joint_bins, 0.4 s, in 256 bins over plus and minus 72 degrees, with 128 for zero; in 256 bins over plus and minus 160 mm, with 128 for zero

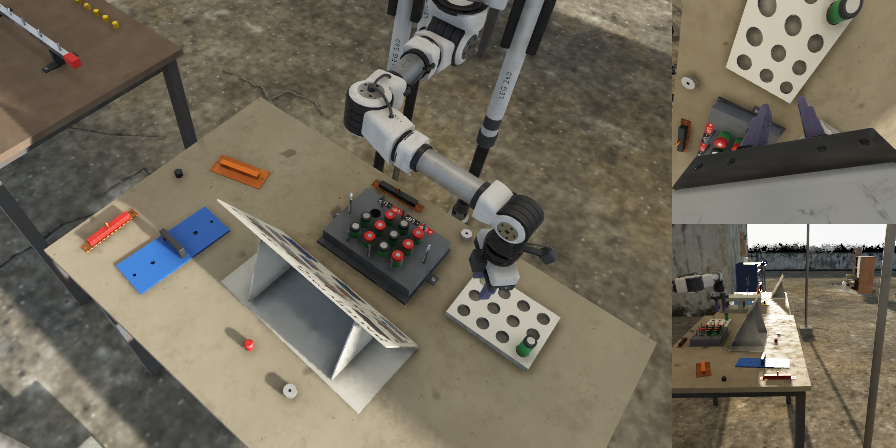R joints 16 95 -90 88 -85 91 -48, 738 261 928, 0 -1 -100, 87 50 -1, 38. Torso joints 631. Base. Camera 1340 180 1839, -54 -22 -81, -42 91 3

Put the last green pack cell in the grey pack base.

99 126 125 91 126 127 119 88 128 128 128 128
